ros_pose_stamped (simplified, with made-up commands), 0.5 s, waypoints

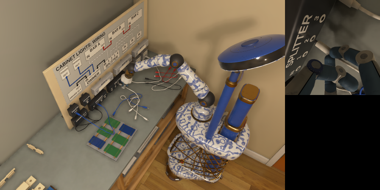R 693 119 46, 39 1 -92, -92 -1 -39, 13, tips 0 28 101, 7 -1 142, -7 -1 142. Base. Camera -131 1059 1360, 37 -54 -76, -83 -56 0
pose: {position: {x: 0.6931, y: 0.1188, z: 0.0460}, orientation: {x: -0.697, y: 0.688, z: -0.137, w: 0.146}}
gripper: {position: 0.0125}
thumb: {thumb_x: 0.0000, thumb_y: 0.0283, thumb_z: 0.1009}
index: {index_x: 0.0073, index_y: -0.0010, index_z: 0.1421}
middle: {middle_x: -0.0070, middle_y: -0.0012, middle_z: 0.1422}
base: {forward: 0.0000, left: 0.0000, turn_left: 0.000}

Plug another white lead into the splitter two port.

pose: {position: {x: 0.7030, y: 0.1191, z: 0.0458}, orientation: {x: -0.697, y: 0.688, z: -0.138, w: 0.146}}
gripper: {position: 0.0154}
thumb: {thumb_x: 0.0000, thumb_y: 0.0283, thumb_z: 0.1029}
index: {index_x: -0.0085, index_y: -0.0026, index_z: 0.1325}
middle: {middle_x: 0.0096, middle_y: -0.0032, middle_z: 0.1323}
base: {forward: -0.0001, left: 0.0000, turn_left: 0.000}
